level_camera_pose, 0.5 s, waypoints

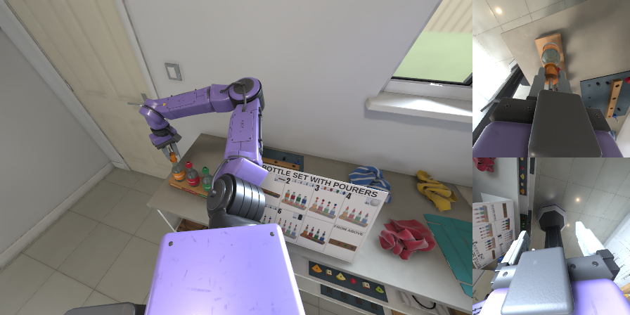R 438 271 -116, 0 100 0, 9 0 -100, 94. L -289 495 502, 0 100 0, 70 0 71, 26. Base. Head 85 46. Camera 704, 0 72 70, 100 0 0
R609568221500600500509500400094 L428624375500600500570500571026 B500500500 E500500

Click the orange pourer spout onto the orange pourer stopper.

R610568221 L428625375500600500570500571000 E499500
